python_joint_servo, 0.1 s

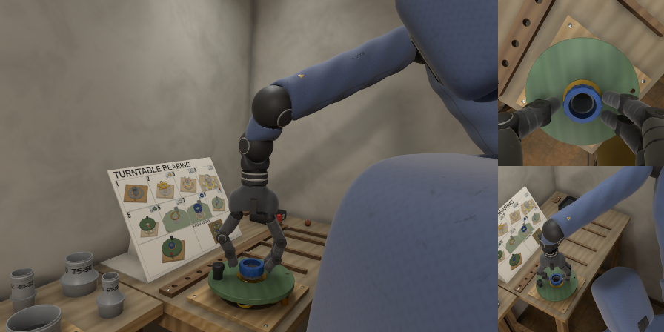R joints 134 11 -110 123 -57 30 -48, 525 99 92, 0 0 -100, -32 -95 0, 59, tips 0 -42 177, 15 40 178, -15 40 178. Torso joints 490. Base. Camera -158 345 417, 94 -32 -15, -32 -95 4
arm.servo_j([2.336, 0.185, -1.923, 2.145, -0.988, 0.525, -0.831])
arm.gripper.move(0.059)
arm.move_thumb(0.000, -0.042, 0.177)
arm.move_index(0.015, 0.040, 0.178)
arm.move_middle(-0.015, 0.040, 0.178)
torso.move(0.490)
base.move(0.000, 0.000, 0.000)

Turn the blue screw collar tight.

arm.servo_j([2.362, 0.177, -1.949, 2.148, -0.951, 0.533, -1.250])
arm.gripper.move(0.060)
arm.move_thumb(0.000, -0.041, 0.177)
arm.move_middle(-0.015, 0.041, 0.178)
